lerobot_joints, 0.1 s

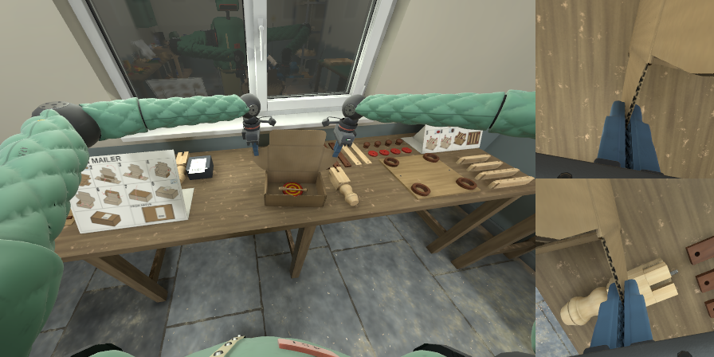R joints 104 52 -113 100 99 -72 -43, 805 -303 193, 0 9 -100, 100 -3 0, 2. L joints 91 32 -96 95 92 -80 -29, 817 50 192, 0 -9 -100, -100 3 0, 2. Torso joints 721. Base. Head 0 43. Camera 149 -2 664, 72 0 -69, 0 -100 0
{"right_j1.pos": 103.5, "right_j2.pos": 51.6, "right_j3.pos": -112.9, "right_j4.pos": 100.0, "right_j5.pos": 99.4, "right_j6.pos": -72.4, "right_j7.pos": -42.9, "right_grip.pos": 2, "left_j1.pos": 91.1, "left_j2.pos": 32.0, "left_j3.pos": -96.0, "left_j4.pos": 95.5, "left_j5.pos": 92.2, "left_j6.pos": -79.7, "left_j7.pos": -28.8, "left_grip.pos": 2, "t1.pos": 720.7, "forward.pos": 0.0, "left.pos": 0.0, "turn_left.pos": 0.0, "pan.pos": 0.0, "tilt.pos": 42.9}

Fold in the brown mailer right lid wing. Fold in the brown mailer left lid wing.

{"right_j1.pos": 103.6, "right_j2.pos": 51.6, "right_j3.pos": -112.9, "right_j4.pos": 100.1, "right_j5.pos": 99.4, "right_j6.pos": -72.4, "right_j7.pos": -42.4, "right_grip.pos": 0, "left_j1.pos": 91.2, "left_j2.pos": 32.0, "left_j3.pos": -96.0, "left_j4.pos": 95.6, "left_j5.pos": 92.3, "left_j6.pos": -79.8, "left_j7.pos": -28.2, "left_grip.pos": 0, "t1.pos": 720.6, "forward.pos": -0.1, "left.pos": -0.1, "turn_left.pos": 0.0, "pan.pos": 0.0, "tilt.pos": 42.9}
